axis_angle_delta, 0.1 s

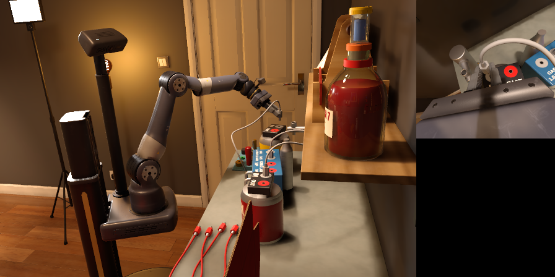R 666 119 266, 64 -48 -61, -60 -80 -1, 19. Base. Camera 171 -1407 733, 11 94 -34, 99 -14 -8

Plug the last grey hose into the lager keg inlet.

position: 0.0 0.0 0.0; gripper: 0.0
